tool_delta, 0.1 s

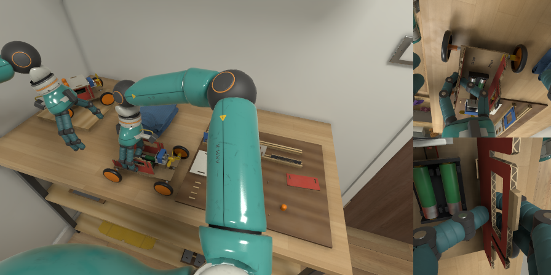R -214 553 431, -7 97 -22, -27 -23 -94, 0, tips 0 -2 140, 12 15 149, -12 15 149. L -345 457 484, 34 94 -3, 11 -1 99, 120, tips 0 69 145, 12 -68 146, -12 -68 146. Base. Camera 621, 2 71 71, 100 -3 0

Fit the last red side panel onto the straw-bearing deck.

R499501501500500500503t500498500i500502499m500502499 L500500500500500500499t500500500i500500500m500500500 B500500500
